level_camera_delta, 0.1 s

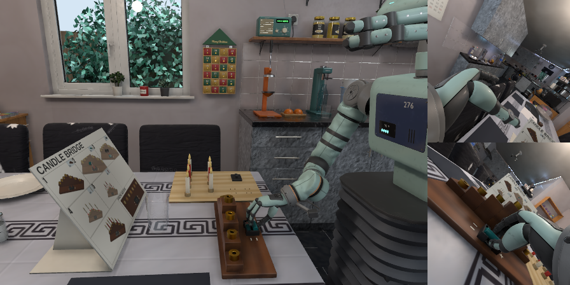R 128 428 683, -45 89 -1, -89 -45 -6, 9, tips 13 28 104, 20 50 105, 5 50 105. L 165 -40 324, -87 15 47, 48 4 88, 81, tips 13 10 103, 18 -89 104, 3 -89 105. Base. Camera 464, 0 26 97, 100 -2 0

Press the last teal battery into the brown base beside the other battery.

R500505500500500500491t501512496i499495498m500495498 L500500500
